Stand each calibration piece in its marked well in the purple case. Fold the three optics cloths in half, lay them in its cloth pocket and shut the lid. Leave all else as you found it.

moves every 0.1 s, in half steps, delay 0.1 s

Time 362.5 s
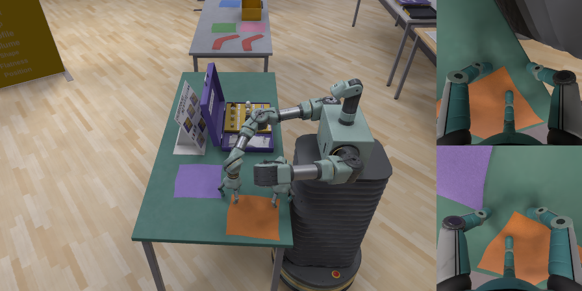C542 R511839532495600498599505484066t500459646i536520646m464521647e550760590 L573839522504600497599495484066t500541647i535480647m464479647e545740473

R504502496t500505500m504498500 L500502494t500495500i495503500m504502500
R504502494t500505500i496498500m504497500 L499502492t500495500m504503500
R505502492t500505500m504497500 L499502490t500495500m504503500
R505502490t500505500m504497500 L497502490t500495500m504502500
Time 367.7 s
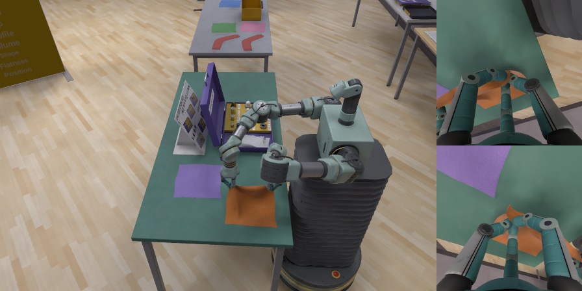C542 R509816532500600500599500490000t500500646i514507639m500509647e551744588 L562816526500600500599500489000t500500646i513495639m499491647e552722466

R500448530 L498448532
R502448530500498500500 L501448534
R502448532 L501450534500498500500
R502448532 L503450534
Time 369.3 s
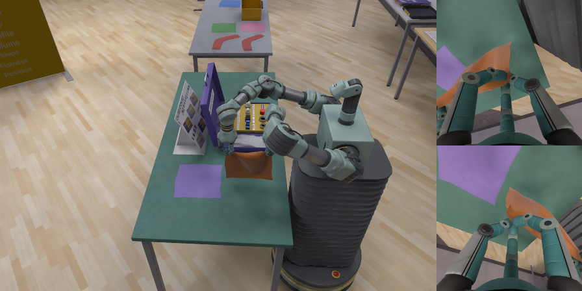C542 R508780554500600500600500493000t500500646i514507639m500509647e556720607 L560780549500600500600500492000t500500646i513495639m499491647e559701483

R505468542 L503466544500498500500
R503474544 L504472546
R504478546 L504478548
R506486550 L506484550
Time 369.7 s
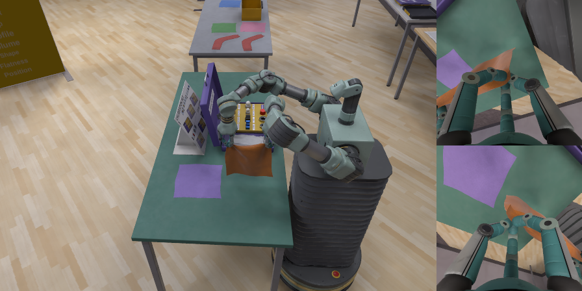C542 R508774562500600500600500493000t500500646i514507639m500509647e558717613 L561774557500600500600500493000t500500646i513495639m499491647e560698490

R506490554 L506490554
R506494556 L506494556
R506494558 L506496558
R508496558 L506498558
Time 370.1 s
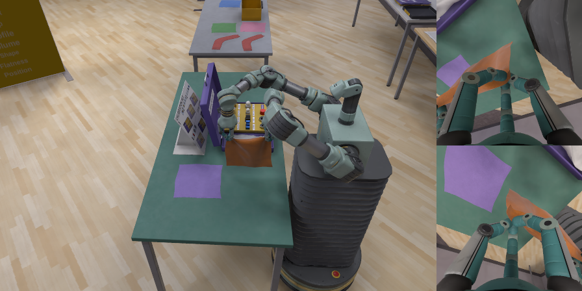C542 R509773572500600500600500493000t500500646i514507639m500509647e561716621 L561773568500600500600500493000t500500646i513495639m499491647e561698500

R508498556 L506498558
R508498556 L506498558
R506498556 L506498556
R506498556 L506498556
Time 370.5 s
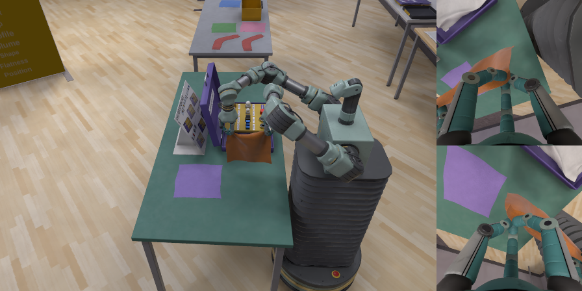C542 R510773583500600500600500493000t500500646i514507639m500509647e563715630 L562773579500600500600500493000t500500646i513495639m499491647e562700511

R506498554 L506498556
R506498548 L506498550
R505496540 L507498540
R504496528 L506496528
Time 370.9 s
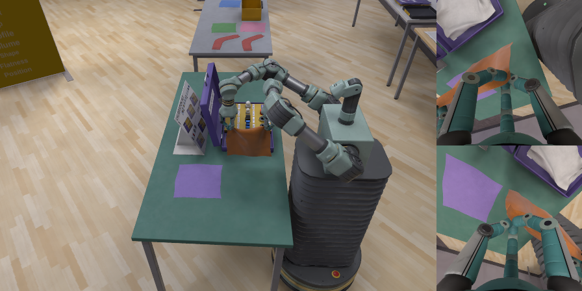C542 R510773593500600500600500493000t500500646i514507639m500509647e566715637 L563773589500600500600500493000t500500646i513495639m499491647e563701520

R505496518 L505496518
L503496508
L502498502
R502498500
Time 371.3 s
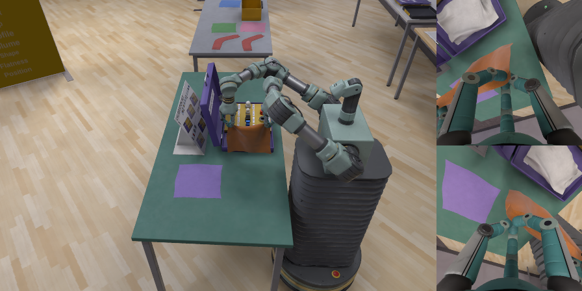C542 R511773596500600500600500493000t500500646i514507639m500509647e567715639 L563773593500600500600500493000t500500646i513495639m499491647e564702523

hold
hold
hold
hold
